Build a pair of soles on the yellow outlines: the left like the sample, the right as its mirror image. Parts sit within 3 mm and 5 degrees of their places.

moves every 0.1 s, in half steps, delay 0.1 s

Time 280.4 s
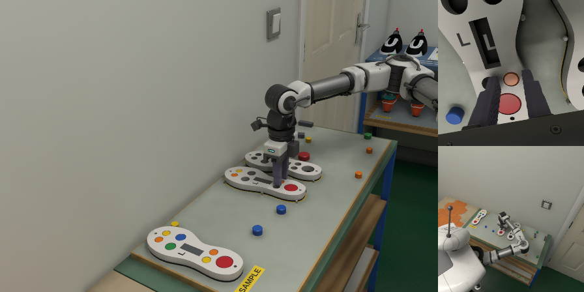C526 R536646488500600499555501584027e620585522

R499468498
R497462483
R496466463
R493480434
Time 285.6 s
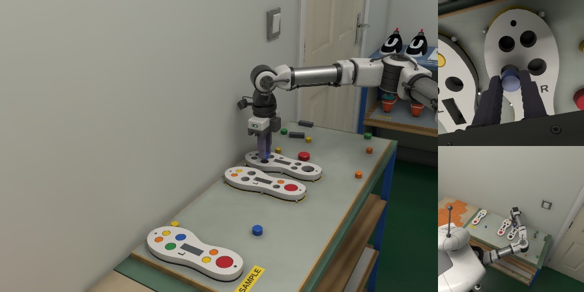C526 R528643519501600499555501584022e618585521

R499522498
R500520500
R500512500
hold
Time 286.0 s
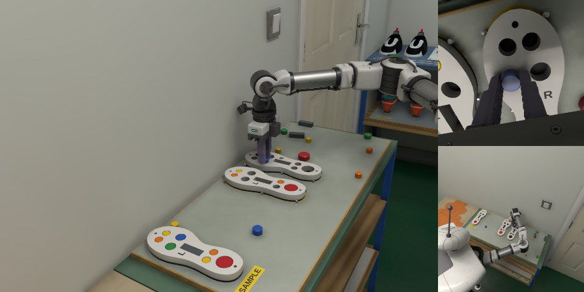C526 R528647518501600499555501584022e618587522

hold
hold
R500500500500498500510
hold
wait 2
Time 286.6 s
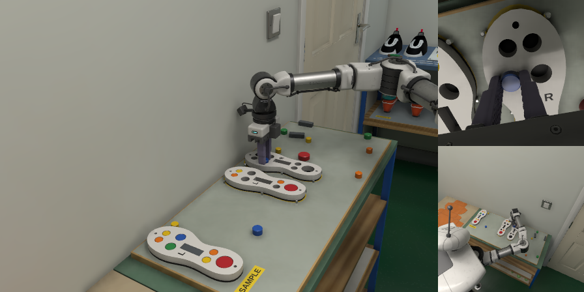C526 R528647518501600499554501584022e618587522

hold
hold
R500488500
R500470500
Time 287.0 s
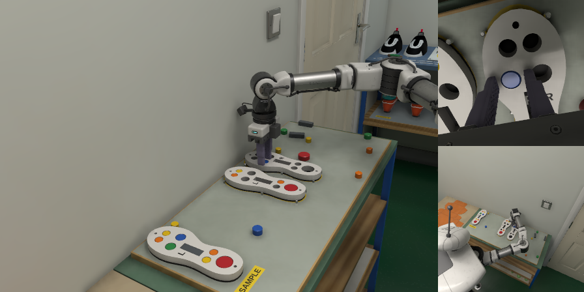C526 R528647518501600499554501584032e618587521

R512460512500502500500
R530464531500504500500
R553478552500506500503
R569490568500506500500
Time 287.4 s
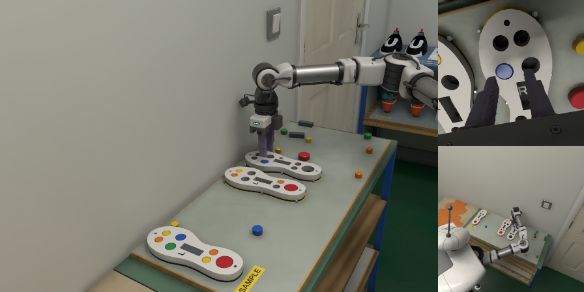C526 R532640522500600499556501583032e623583522

R576498575500506500500
R579500576500508500500
R579500576500508500500
R579500576500506500500
